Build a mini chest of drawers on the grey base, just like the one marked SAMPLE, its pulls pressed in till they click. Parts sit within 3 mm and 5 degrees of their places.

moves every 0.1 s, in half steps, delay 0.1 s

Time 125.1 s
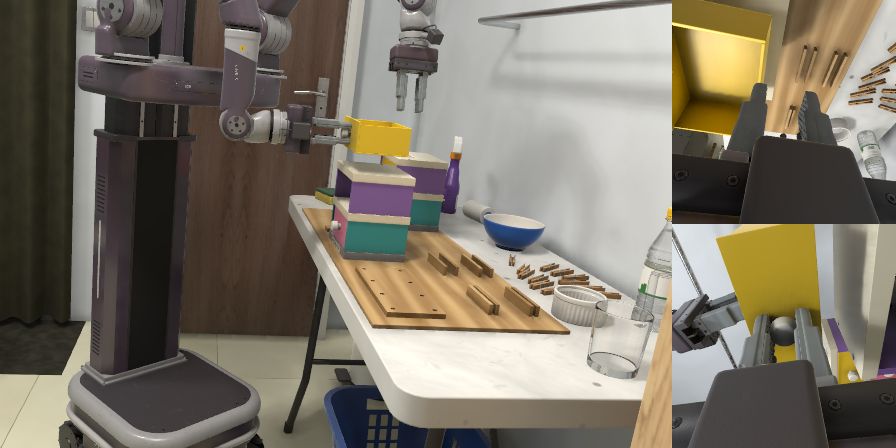C514 R512535590598499519501600499021e449468581 L547522605503598483598500518030e498424647

R392498516
R393500519503498497500
R401514522
R418532523
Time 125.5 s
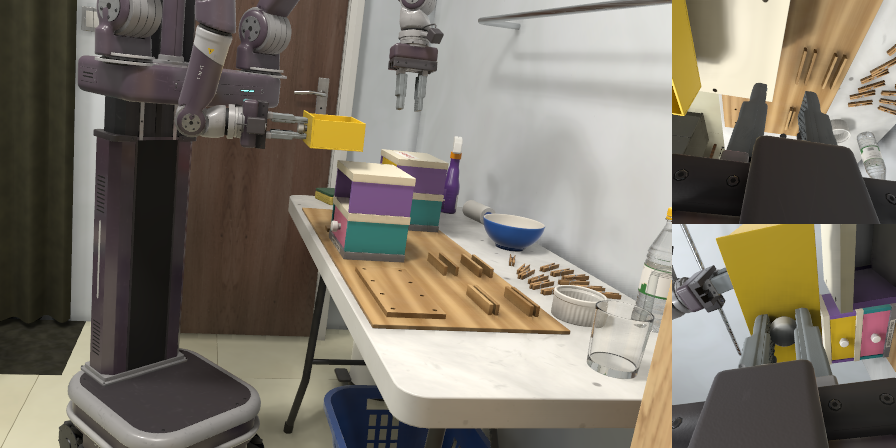C514 R490537594598498520502600500021e441471576 L547522605503599483598500517030e499424647

R441542520
R465540515
R483526508
L497498501
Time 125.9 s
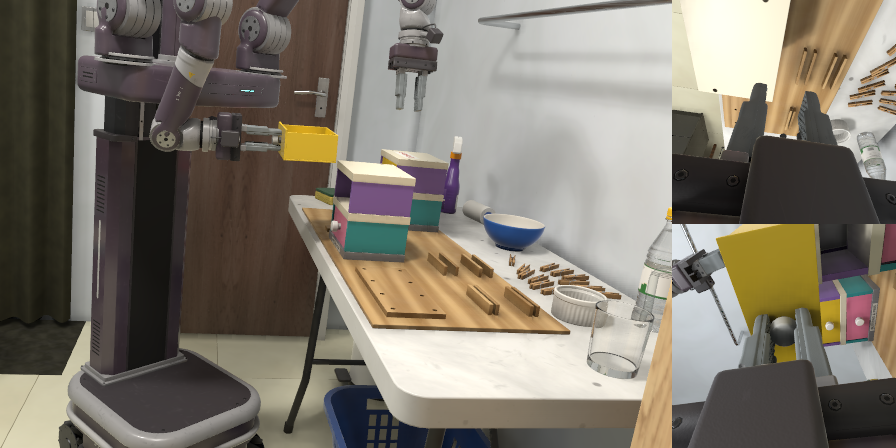C514 R481545597598498520502600500021e439481574 L547522604503599483598500517030e499424647

hold
hold
R503520484500498500500
R507544464500494500500
